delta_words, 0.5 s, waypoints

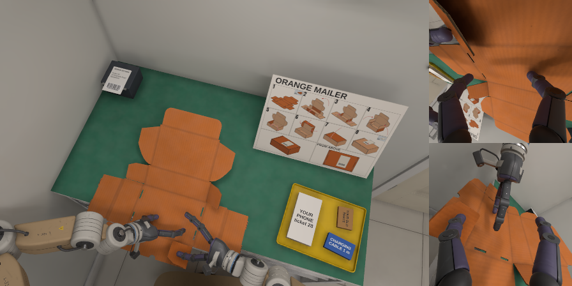R -90 1011 139, -86 20 46, 21 -69 69, 126, tips 0 -73 146, 0 74 147. L -151 1056 184, 51 80 31, -82 36 44, 100, tips 0 57 147, 0 -59 146. Base. Camera 1896, 0 91 41, 100 0 0

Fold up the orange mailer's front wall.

R right 54 down 18 near 30t500499500i500501500 L right 1 down 8 near 1 tipnear 1 tipright 1 open 10t500510499i500500500 B500500500
